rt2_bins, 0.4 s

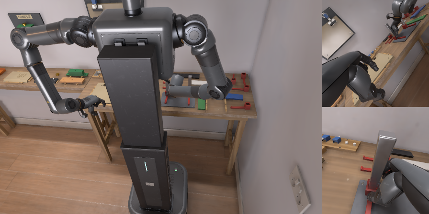R 403 -67 833, 6 42 -91, 96 -28 -7, 14, tips 16 23 124, 25 62 125, 6 45 63, -14 43 56. L 102 304 943, 30 -8 -95, -86 41 -30, 32, tips 17 -13 123, 26 -79 125, 6 -44 75, -13 -40 67. Base. Camera -735 -212 1772, 72 13 -68, 11 -99 -7

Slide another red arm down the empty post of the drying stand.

0 128 128 127 128 128 128 205 125 111 131 130 146 134 128 128 128 128 128 128 128 128 128 128 128 128 171 128 128 128 128 128 128 128 128 128 128 128 128 128 128 128
